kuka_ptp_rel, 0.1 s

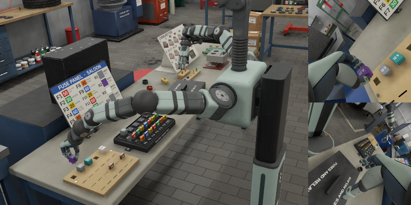R joints 124 40 11 45 4 -96 -125, 519 -426 196, 0 0 -100, -14 99 0, 81, tips 13 -10 103, 18 89 104, 3 90 105, -11 90 102. L joints 122 52 22 64 19 -21 -60, 598 508 94, 1 0 -100, -100 -2 -1, 23, tips 13 -20 104, 19 -56 105, 5 -56 105, -8 -34 52. Torso joints 720. Base. Camera -356 1321 920, 48 -75 -44, -86 -51 -6

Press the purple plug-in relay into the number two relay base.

L: PTP_REL {A1 1.95, A2 -0.41, A3 0.20, A4 4.87, A5 1.41, A6 3.48, A7 1.89}
L: GRIP(7.7)
L: SET_ring({ring_x 0.0, ring_y 0.0, ring_z -1.1})
